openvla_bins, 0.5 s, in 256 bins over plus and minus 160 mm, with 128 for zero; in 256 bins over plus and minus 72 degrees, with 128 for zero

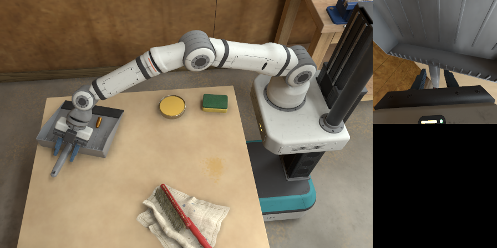R -410 103 1110, -43 83 36, 90 38 20, 44. Camera 1014, 0 -57 -82

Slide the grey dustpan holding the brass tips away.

146 96 109 128 128 128 121
